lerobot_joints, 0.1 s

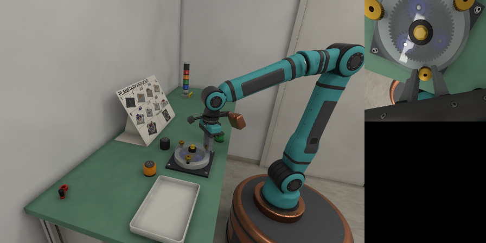R joints -31 -13 124 0 69 168, 441 227 69, 0 0 -100, 68 -73 0, 24. Camera 281 969 537, 32 -85 -42, -93 -37 4
{"j1.pos": -31.0, "j2.pos": -12.8, "j3.pos": 123.9, "j4.pos": -0.3, "j5.pos": 68.7, "j6.pos": 168.2, "grip.pos": 22}

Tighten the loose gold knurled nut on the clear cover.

{"j1.pos": -31.0, "j2.pos": -12.8, "j3.pos": 123.9, "j4.pos": -0.3, "j5.pos": 68.8, "j6.pos": 168.1, "grip.pos": 0}
